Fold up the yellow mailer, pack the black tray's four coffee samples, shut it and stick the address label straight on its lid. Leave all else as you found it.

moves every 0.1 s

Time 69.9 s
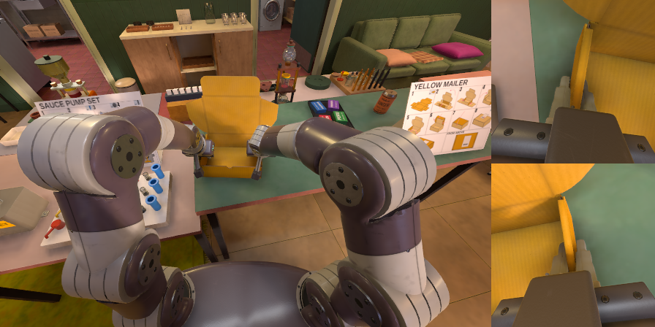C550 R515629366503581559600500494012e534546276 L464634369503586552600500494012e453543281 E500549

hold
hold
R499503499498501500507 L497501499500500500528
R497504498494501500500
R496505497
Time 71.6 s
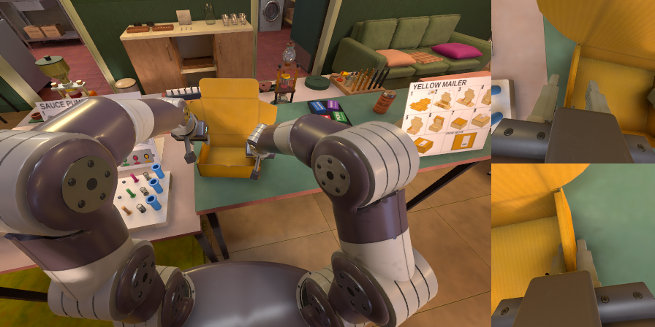C550 R514633366503585553600500494013e533547280 L463613367503585553600499496040e452539269 E500549

hold
hold
hold
L497501501
L497501502
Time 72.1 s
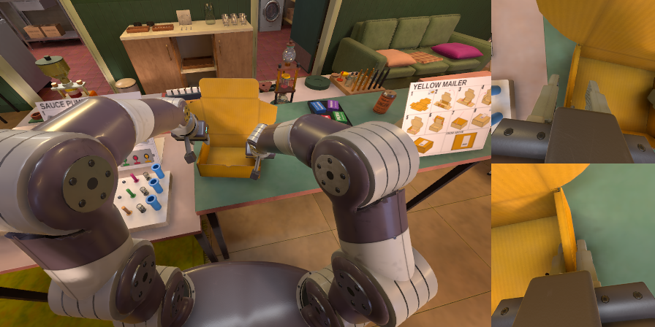C550 R514633366503585553600500494013e533547280 L462613367503585553600499496040e452539269 E500549

hold
hold
hold
R499508500502500499490
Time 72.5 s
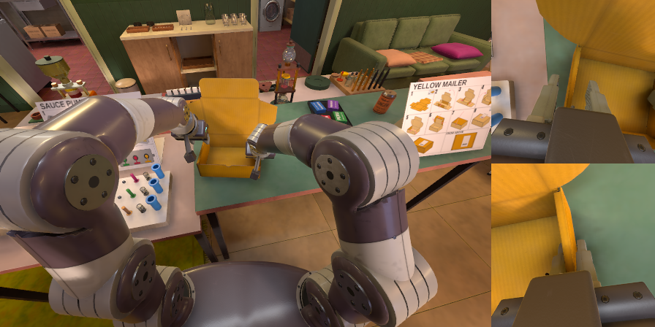C550 R514633366503585553600500494013e533547280 L462613367503585553600499496040e452539270 E500549

R499502501
R502501509502498500500
R505501518502495500500
R508501524502493500500
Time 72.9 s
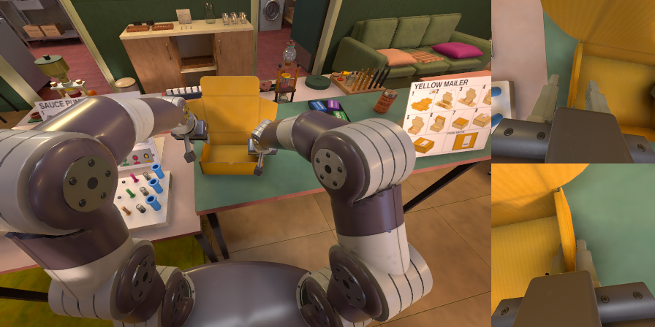C550 R516633371500585553600500500012e534547282 L462613367503585553600499496040e452539269 E500549

R510501529502492499500
R511501533502491500500
R511501535502491500500
R511501537502491500500
